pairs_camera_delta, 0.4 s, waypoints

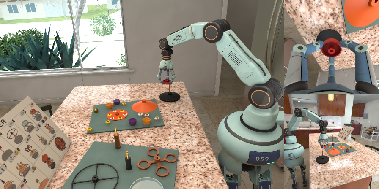R 166 -93 1415, 6 90 43, -72 -26 64, 47, tips 0 -32 146, 27 15 146, -28 16 146. Base. Camera 1590, -6 -91 -42

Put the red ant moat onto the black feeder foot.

position x=+32 y=-50 z=+64 rotation rx=+0.7 ry=+7.0 rz=+3.1 grip=-15 thumb thumb_x=+0 thumb_y=+15 thumb_z=-5 index index_x=-19 index_y=-11 index_z=-8 middle middle_x=+19 middle_y=-11 middle_z=-8 | base forward=+0 left=+0 turn_left=+0.0
